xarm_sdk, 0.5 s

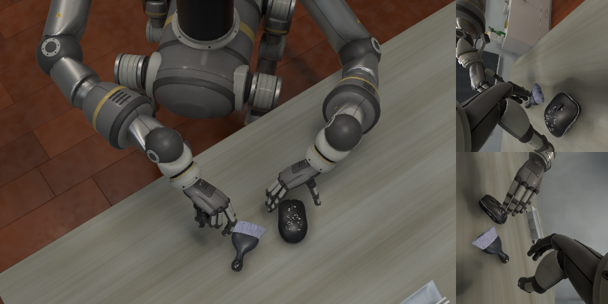R 773 170 122, 47 8 -88, 16 97 17, 40, tips 12 13 104, 20 65 105, 5 65 105, -8 33 55, -18 32 50. L 674 323 85, 47 13 -87, -18 98 4, 81, tips 12 11 103, 18 -89 104, 4 -90 106, -11 -90 102, -23 -85 87. Camera 1360 307 1502, -48 -9 -87, -18 98 0
right.set_servo_cartesian([773.4, 169.9, 122.0, 169.1, 26.2, 165.9])
right.set_gripper_position(419)
right.move_thumb(12.4, 13.0, 104.3)
right.move_index(20.5, 65.3, 105.3)
right.move_middle(5.3, 65.4, 105.0)
right.move_ring(-8.5, 33.3, 55.2)
right.move_little(-18.0, 32.3, 49.9)
left.set_servo_cartesian([673.5, 322.8, 84.8, 177.1, 28.8, -170.9])
left.set_gripper_position(850)
left.move_thumb(12.4, 10.7, 103.0)
left.move_index(17.5, -89.4, 104.1)
left.move_middle(3.8, -89.8, 105.6)
left.move_ring(-10.6, -90.1, 102.4)
left.move_little(-23.4, -85.4, 87.1)

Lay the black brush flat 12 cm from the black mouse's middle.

right.set_servo_cartesian([773.1, 170.0, 121.5, 169.1, 26.2, 165.9])
right.set_gripper_position(420)
right.move_thumb(12.4, 13.1, 104.4)
right.move_index(20.4, 65.4, 105.2)
right.move_middle(5.1, 65.2, 105.0)
right.move_ring(-8.5, 33.3, 54.5)
right.move_little(-17.8, 32.4, 50.0)
left.set_servo_cartesian([640.6, 314.1, 124.3, 177.2, 28.7, -170.9])
left.set_gripper_position(847)
left.move_thumb(12.4, 11.1, 103.6)
left.move_index(17.5, -89.3, 104.2)
left.move_middle(3.9, -90.0, 105.6)
left.move_ring(-10.5, -89.5, 102.3)
left.move_little(-24.0, -88.0, 85.4)
